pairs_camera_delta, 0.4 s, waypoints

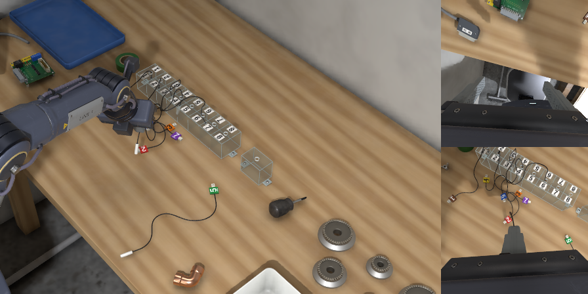R -175 -44 1515, 17 28 94, 97 12 -21, 0. L -573 -185 1599, -2 69 72, 79 45 -41, 110. Camera 1191, 2 -69 -72

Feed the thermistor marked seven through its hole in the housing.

R: position x=+83 y=-46 z=+14 rotation rx=+19.5 ry=+6.5 rz=+2.6 grip=+1 | L: position x=+0 y=+0 z=+0 rotation rx=+0.1 ry=+0.0 rz=+0.0
